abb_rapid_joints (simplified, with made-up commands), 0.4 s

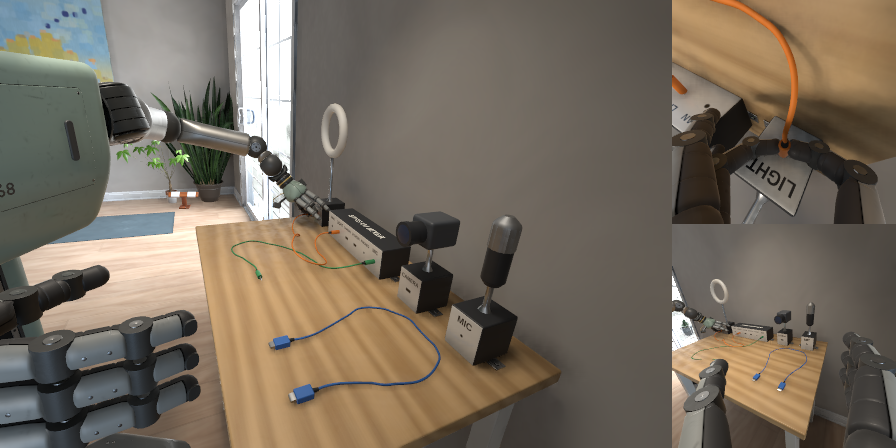R joints -15 37 46 139 -65 24 155, 419 -233 274, 57 82 -7, 83 -56 4, 126, tips 0 -75 145, 23 74 147, 0 74 147, -23 74 147. L joints 109 113 -119 92 -39 10 19, 430 683 34, 69 -4 -72, -43 78 -46, 5, tips 0 12 128, 23 -78 145, 0 -11 130, -23 -77 145. Torso joints 656. Base. Camera 581 -414 426, -6 93 -35, 99 9 6
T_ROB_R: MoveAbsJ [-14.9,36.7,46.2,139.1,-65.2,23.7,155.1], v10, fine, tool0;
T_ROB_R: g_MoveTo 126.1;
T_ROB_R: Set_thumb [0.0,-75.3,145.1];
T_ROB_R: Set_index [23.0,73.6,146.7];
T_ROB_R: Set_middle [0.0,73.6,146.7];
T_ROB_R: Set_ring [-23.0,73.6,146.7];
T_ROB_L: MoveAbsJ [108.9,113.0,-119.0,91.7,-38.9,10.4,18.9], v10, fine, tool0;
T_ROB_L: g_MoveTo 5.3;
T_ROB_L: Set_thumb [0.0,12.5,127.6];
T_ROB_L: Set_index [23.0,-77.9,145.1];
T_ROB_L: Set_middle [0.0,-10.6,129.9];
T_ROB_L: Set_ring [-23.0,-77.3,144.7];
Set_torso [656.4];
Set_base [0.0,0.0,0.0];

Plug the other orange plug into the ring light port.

T_ROB_R: MoveAbsJ [-15.0,36.7,46.2,139.1,-65.2,23.7,155.0], v10, fine, tool0;
T_ROB_L: MoveAbsJ [108.6,113.7,-118.6,92.6,-38.5,10.0,19.0], v10, fine, tool0;
T_ROB_L: g_MoveTo 0.0;
T_ROB_L: Set_thumb [0.0,-8.8,110.9];
T_ROB_L: Set_index [23.0,-77.2,145.5];
T_ROB_L: Set_middle [0.0,22.8,99.5];
T_ROB_L: Set_ring [-23.0,-77.4,144.6];
Set_base [0.2,0.2,0.0];
